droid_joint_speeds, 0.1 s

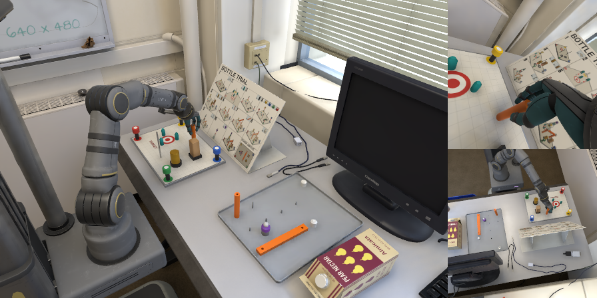R joints -53 29 -21 94 14 22 -3, 493 323 825, 0 0 -100, 87 50 1, 17, tips 12 24 105, 21 53 105, 5 55 105. Torso joints 407. Base. Camera 18 -670 1541, 43 68 -60, 84 -54 -1

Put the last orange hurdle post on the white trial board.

[-0.01, 0.01, 0.00, -0.01, 0.00, 0.00, 0.01, 0.70, 0.000, 0.000, 0.000, 0.000, 0.000, 0.000, 0.000, 0.000, 0.000, 0.000, 0.000, 0.000, 0.00]
